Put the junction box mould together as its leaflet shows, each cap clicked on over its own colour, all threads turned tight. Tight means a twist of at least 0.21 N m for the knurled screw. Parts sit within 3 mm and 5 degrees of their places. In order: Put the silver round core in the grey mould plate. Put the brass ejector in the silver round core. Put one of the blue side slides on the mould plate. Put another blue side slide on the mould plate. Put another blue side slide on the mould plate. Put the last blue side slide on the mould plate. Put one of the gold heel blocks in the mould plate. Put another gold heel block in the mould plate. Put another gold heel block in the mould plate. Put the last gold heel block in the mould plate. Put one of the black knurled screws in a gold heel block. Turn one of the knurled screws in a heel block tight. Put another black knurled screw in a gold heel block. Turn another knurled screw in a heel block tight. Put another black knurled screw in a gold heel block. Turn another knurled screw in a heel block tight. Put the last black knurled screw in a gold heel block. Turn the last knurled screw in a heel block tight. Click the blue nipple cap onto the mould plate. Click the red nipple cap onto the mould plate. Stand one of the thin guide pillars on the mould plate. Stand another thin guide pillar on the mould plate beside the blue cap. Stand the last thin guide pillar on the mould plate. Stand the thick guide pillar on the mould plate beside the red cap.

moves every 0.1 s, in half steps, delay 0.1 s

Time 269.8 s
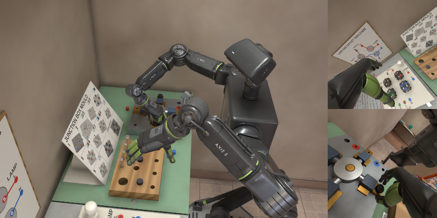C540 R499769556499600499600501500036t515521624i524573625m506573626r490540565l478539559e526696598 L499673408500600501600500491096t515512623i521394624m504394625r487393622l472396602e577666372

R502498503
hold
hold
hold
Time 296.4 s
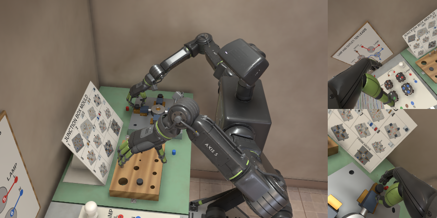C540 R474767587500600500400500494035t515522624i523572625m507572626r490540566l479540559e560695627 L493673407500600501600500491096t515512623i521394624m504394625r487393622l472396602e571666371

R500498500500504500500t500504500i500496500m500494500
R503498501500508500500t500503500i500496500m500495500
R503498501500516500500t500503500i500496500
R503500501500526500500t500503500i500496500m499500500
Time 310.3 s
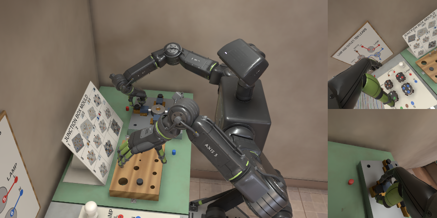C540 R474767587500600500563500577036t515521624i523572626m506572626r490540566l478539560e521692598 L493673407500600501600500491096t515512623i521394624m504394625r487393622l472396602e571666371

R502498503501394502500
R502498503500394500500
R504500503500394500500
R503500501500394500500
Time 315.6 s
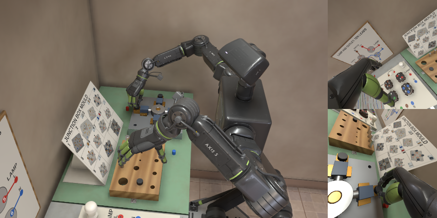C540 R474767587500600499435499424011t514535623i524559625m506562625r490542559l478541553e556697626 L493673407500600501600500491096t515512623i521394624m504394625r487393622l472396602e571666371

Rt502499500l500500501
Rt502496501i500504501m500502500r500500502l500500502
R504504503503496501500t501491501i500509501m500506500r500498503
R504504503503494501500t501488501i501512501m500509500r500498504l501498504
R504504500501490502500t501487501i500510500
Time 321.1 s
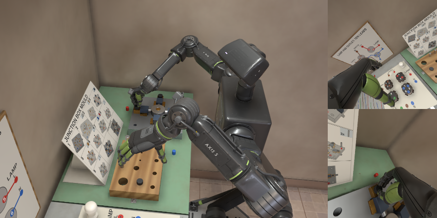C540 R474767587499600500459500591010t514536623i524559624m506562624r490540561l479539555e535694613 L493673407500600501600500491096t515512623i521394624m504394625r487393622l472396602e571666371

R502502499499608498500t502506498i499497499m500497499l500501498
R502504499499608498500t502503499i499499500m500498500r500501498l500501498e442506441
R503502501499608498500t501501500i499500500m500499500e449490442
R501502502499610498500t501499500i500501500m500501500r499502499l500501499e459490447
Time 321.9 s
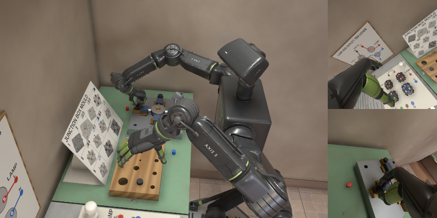C540 R474767587500600501593500537013t514534623i523560624m506563624r490541559l478540553e518697595 L493673407500600501600500491096t515512623i521394624m504394625r487393622l472396602e571666371

R501502502498610501500t502509497i500496499m500495498r500501499l500501499
R501502502498608501500t502507498m500496499r500501497
R501502502497610502500t502505499i500498500m500497500l500501498
R501502502497610502500t502504499i500499500m500498500r500501498e542506554
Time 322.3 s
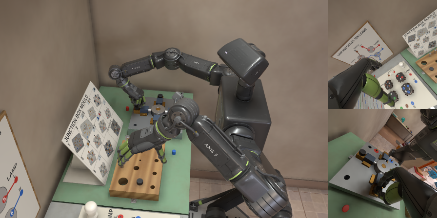C540 R474767587500600501595500468011t513534623i524559624m506561624r490542558l478541553e519701597 L493673407500600501600500491096t515512623i521394624m504394625r487393622l472396602e571666371

R502502503498610501500t502502500i500500501m500499500r500500499
R502504503498610501500t502501500i500502501m500501500r500500501l500499501
R500502504498610501500t502500500r500499502
R500504504499610503500t502499500r500499503l501499502
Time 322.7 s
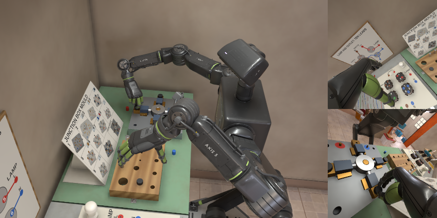C540 R474767587501600501534500406011t513533623i523557624m506561625r490542558l478541553e535701614 L493673407500600501600500491096t515512623i521394624m504394625r487393622l472396602e571666371

R502504503499610503500i500503501r500499503l501499503
R502504503499608503500t501498501r500499503
R500504504497594504500t501498501r500499503l500499503
R500504504497572504500i500503501m500499500
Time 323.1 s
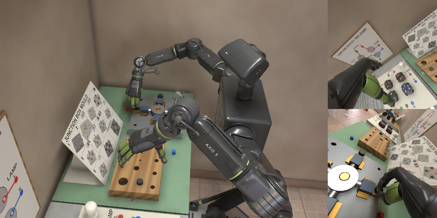C540 R474767587501600501457501410012t514533623i523558625m506563625r490541561l479540556e553699624 L494673407500600501600500491096t515512623i521394624m504394625r487393622l472396602e571666371

R499502503498542501500r500500502
Rl500500501
Ri501503500
Rr500500501
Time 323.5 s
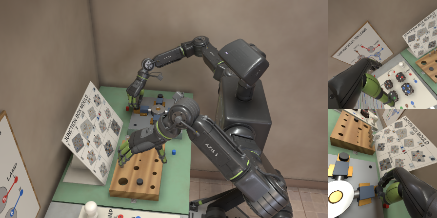C540 R474767587501600500436500423014t514533624i523560625m506563625r490541564l478539558e556698626 L493673407500600501600500491096t515512623i521394624m504394625r487393622l472396602e571666371

hold
Rt501497500i500503500m500502500l501500501
R500504504501498502500t501492500i500507500m500506500r500500501
R500504504501496502500t501490500i500509500m500508500r500500502l500500501
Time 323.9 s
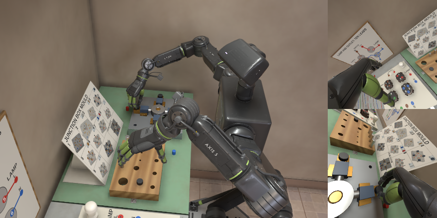C540 R474767587501600500436500423018t515531623i524565625m506565625r490541565l479539559e556698626 L493673407500600501600500491096t515512623i521394624m504394625r487393622l472396602e571666371

R502500503499492503500t500489501m500507500l500500501
R501496502499482503500
R500496500498470501500t500498500
R499498498500452500500
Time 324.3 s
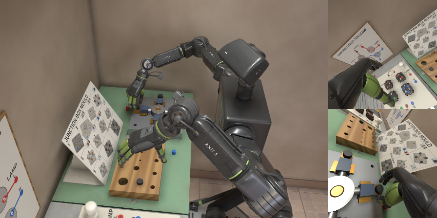C540 R474767587500600500447500415035t515521624i524572625m506572625r490541566l479539560e554699625 L493673407500600501600500491096t515512623i521394624m504394625r487393622l472396602e571666371

R500498500501432502500
R500498500501412502500
R500498500500400500500
R501498497500394500500e405504437
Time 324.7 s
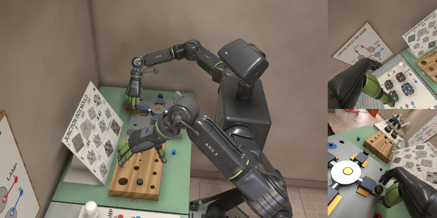C540 R474768588499600500506500400035t515521624i524572625m506572625r490541566l479539560e540702618 L493673407500600501600500491096t515512623i521394624m504394625r487393622l472396602e571666371

R502496499502392499500
R500496500503392501500
R502498499503392501500
R503498501503392501500
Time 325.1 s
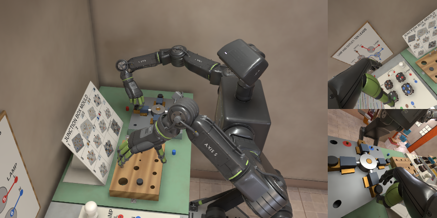C540 R474768587499600499576500435035t515521624i524572625m506572625r490541566l479539560e524703603 L493673407500600501600500491096t515512623i521394624m504394625r487393622l472396602e571666371

R504498503503392501500
R502498503503394501500
R501498502504394500500e483472473
R501498502503392501500e491456484
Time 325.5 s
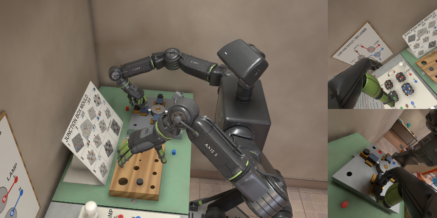C540 R474768587500600499600500508035t515521624i524572625m506572625r490541566l479539560e518699596 L493673407500600501600500491096t515512623i521394624m504394625r487393622l472396602e571666371

R502498503503392501500
R503498505503394501500
R504498503502394499500
R504498503500394500500
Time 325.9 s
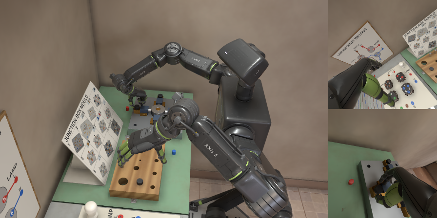C540 R474767587500600500563500578035t515521624i524572625m506572625r490541566l479539560e520691598 L493673407500600501600500491096t515512623i521394624m504394625r487393622l472396602e571666371

R502500503500394500500
R501500502500394500500
R503498501500394500500
R503498501500394500500e564496560
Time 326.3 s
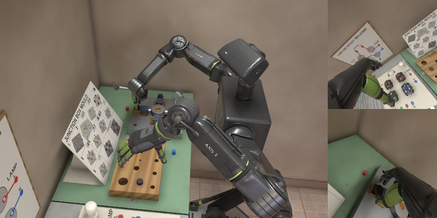C540 R474767587500600500488500599035t515521624i524572625m506572625r490541566l479539560e529687607 L493673407500600501600500491096t515512623i521394624m504394625r487393622l472396602e571666371

R503500501500392500500e574522566
R501500502500394500500
R504500503498394501500e592526561
R501498502498394501500
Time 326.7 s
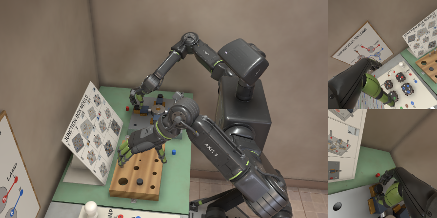C540 R474767587501600500427500568035t515521624i524572625m506572625r490541566l479539560e541690617 L493673407500600501600500491096t515512623i521394624m504394625r487393622l472396602e571666371

R502498503498396501500
R501496502499410503500e560520526
R501498502499430503500
R499498503498462501500
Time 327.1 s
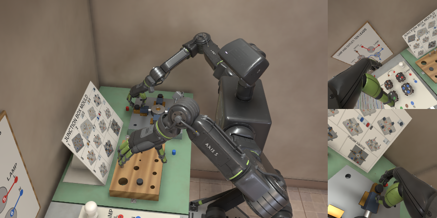C540 R474767587500600501400500504035t515521624i524572625m506572625r490541566l479539560e558694626 L494673407500600501600500491096t515512623i521394624m504394625r487393622l472396602e571666371

R499498503498488501500
hold
hold
R501498502t500505500i500496500m500495500
R501498502500502500500t500509500
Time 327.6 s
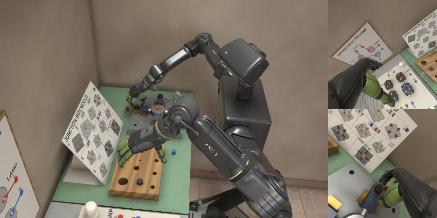C540 R474767587500600500400500493035t515522624i524572625m506572625r490541566l479539560e560694627 L493673407500600501600500491096t515512623i521394624m504394625r487393622l472396602e571666371

R501498502500504500500t500504500i500496500m500495500
R502498499500508500500t500503500i500496500m500495500
R502498499500516500500t500502500i500496500m500496500
R502498499500526500500i500496500m500499500
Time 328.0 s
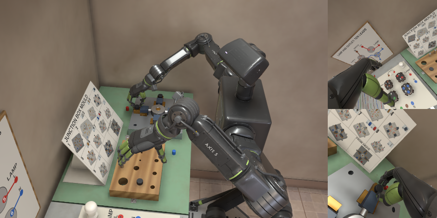C540 R474767587500600500400500498023t515528624i524566625m506565625r490541566l479539560e560695627 L493673407500600501600500491096t515512623i521394624m504394625r487393622l472396602e571666371

R503500501500546500500t500503499i499498499m500498499
R503500501500564500500t501505499i499498499m500496499r500500498l500500499
R503500501500584500500t501505499i499497499m500495499r500500497l500500498
R503500501500600500500
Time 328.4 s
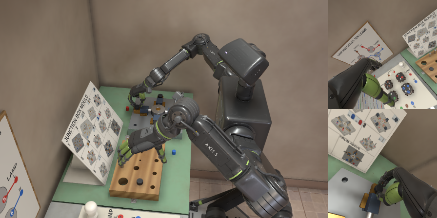C540 R474767587500600500406500535019t515530624i524565625m506564625r490541565l479539559e552695624 L493673407500600501600500491096t515512623i521394624m504394625r487393622l472396602e571666371

R502500499500608500500
R500500500501610497500t501505499i500497500l500501499e412496446
R500500500501608497500r499500499
R502500499499608498500t501505499m500497499
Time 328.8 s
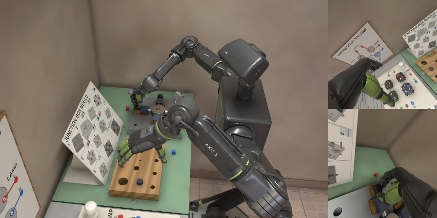C540 R474767587499600500459500591017t514531624i524563625m506562625r490541563l479540557e535695613 L493673407500600501600500491096t515512623i521394624m504394625r487393622l472396602e571666371

R502500499499608498500t501505499i499498499r500500499e435510442
R503502501499610498500m500497499l501500499e442498441
R502502499500610500500t501504500i500498500m499496499r500500499e449488442
R500502500500608500500t502504499i500498500r500501498l500500498e459488447
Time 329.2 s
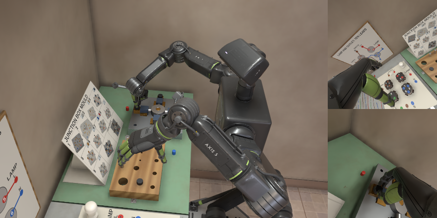C540 R474767587500600500538500593012t514534623i523561624m507561625r490541562l479540556e523695602 L493673407500600501600500491096t515512623i521394624m504394625r487393622l472396602e571666371

R499500503498608501500t502505499r500501497
R499502503498610501500t502505498m500496498l500500498e480518472
R501502502497610499500t502502500i500499500m500497499r500501497l501501498e486516478
R501502502498608501500t502500500i500501500m500498499
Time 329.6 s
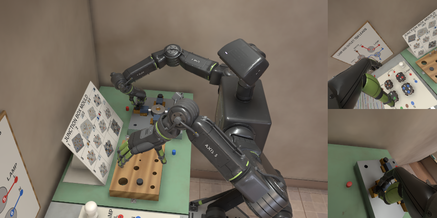C540 R474767587500600501593500537011t513535623i523560624m506561625r490542560l478540554e518697595 L493673407500600501600500491096t515512623i521394624m504394625r487393622l472396602e571666371

R499500503498608501500t502499500i500502500m500499499l500501499
R500500504497610502500t502498501r500500501l500500501
R500500504497610504500t502497501i500502501m501500500r500499502l500499502
R500502504499610503500t501500500i500500501m500499500r500499503e543502556
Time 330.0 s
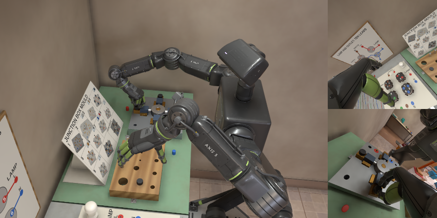C540 R474767587501600500595500468012t514534623i523561624m506561624r490542558l479541553e519700597 L493673407500600501600500491096t515512623i521394624m504394625r487393622l472396602e571666371

R500502504498610501500i500499500r500500501
R500502504498610501500t502501500
R502500503497610502500t502500501
R503500505497610504500t502499501r500500501
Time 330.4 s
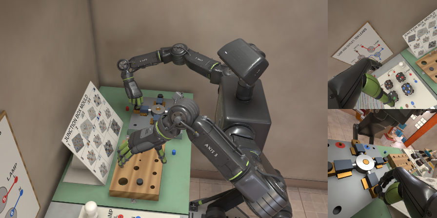C540 R474767587501600501534501406012t513534623i523561625m506561625r490542560l478540555e535700614 L493673407500600501600500491096t515512623i521394624m504394625r487393622l472396602e571666371

R503502505498612501500l500500501
R503502505498608501500i500501500r500499502
R503502505498592501500t503498501m500499500l501500502
R502502503497572504500t503497501
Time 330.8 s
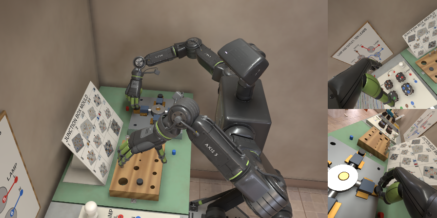C540 R474767587501600501465501406012t513534623i523561625m506562625r490541562l478540556e549698623 L493673407500600501600500491096t515512623i521394624m504394625r487393622l472396602e571666371

R502502503497542504500r500500501
R502502503498516501500r500500501l500499501
Rr500500502
hold
